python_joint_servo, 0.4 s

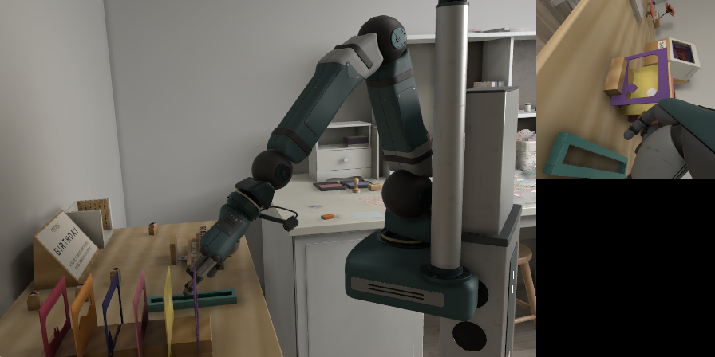R joints -63 8 129 -4 -47, 300 443 868, 54 8 -84, -16 99 0, 43, tips 15 7 124, 15 86 125, 7 43 74. Torso joints 468. Base. Camera -243 1054 1204, 53 -83 -19, -85 -53 -4
arm.servo_j([-1.104, 0.132, 2.249, -0.073, -0.828])
arm.gripper.move(0.043)
arm.move_thumb(0.015, 0.007, 0.124)
arm.move_index(0.015, 0.086, 0.125)
arm.move_middle(0.007, 0.043, 0.074)
torso.move(0.468)
base.move(0.000, 0.000, 0.000)

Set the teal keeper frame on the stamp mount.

arm.servo_j([-1.114, 0.134, 2.252, -0.082, -0.825])
